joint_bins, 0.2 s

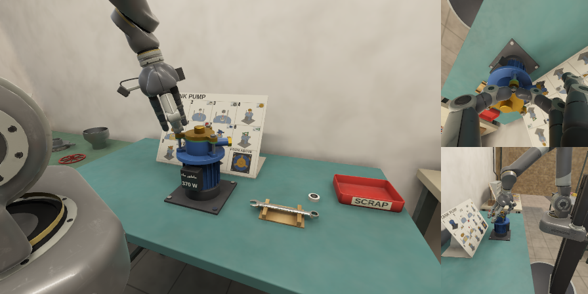R joints -17 6 23 126 -38 57 -23, 425 199 206, 19 -17 -97, 47 88 -6, 6, tips 0 -17 158, 30 102 173, 0 12 159, -30 97 175. Torso joints 733. Camera 104 -285 371, 66 66 -36, 70 -71 -2

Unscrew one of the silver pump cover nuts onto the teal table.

131 128 132 128 126 129 56 0 128 129 127 128 127 129 128 128 128 128 128 128 128
